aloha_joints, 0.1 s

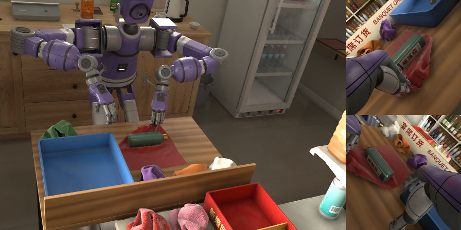R joints 144 72 -113 133 -111 54 -136, 460 -192 113, 0 1 -100, 91 42 1, 85, tips 15 -3 124, 21 96 125, 4 97 125, -13 98 122. L joints 122 42 -102 133 44 -72 81, 444 43 47, 0 0 -100, -94 35 0, 0, tips 14 -39 126, 22 -51 126, 4 -50 127, -12 -47 121. Torso joints 338. Base. Camera 1686 -533 927, -75 40 -52, 38 91 16
[2.126, 0.725, -1.785, 2.318, 0.769, -1.253, 1.409, 0.00, 0.014, -0.039, 0.126, 0.022, -0.051, 0.126, 0.004, -0.050, 0.127, -0.012, -0.047, 0.121, 2.519, 1.260, -1.971, 2.317, -1.943, 0.949, -2.381, 0.89, 0.015, -0.003, 0.124, 0.021, 0.096, 0.125, 0.004, 0.097, 0.125, -0.013, 0.098, 0.122, 0.338, 0.000, 0.000, 0.000]

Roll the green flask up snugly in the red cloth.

[2.129, 0.724, -1.783, 2.317, 0.773, -1.255, 1.408, 0.00, 0.016, -0.060, 0.119, 0.020, -0.039, 0.121, 0.004, -0.042, 0.123, -0.012, -0.047, 0.121, 2.519, 1.260, -1.971, 2.318, -1.943, 0.949, -2.381, 0.88, 0.015, -0.003, 0.125, 0.021, 0.097, 0.125, 0.004, 0.097, 0.125, -0.012, 0.098, 0.121, 0.338, 0.000, 0.000, 0.000]
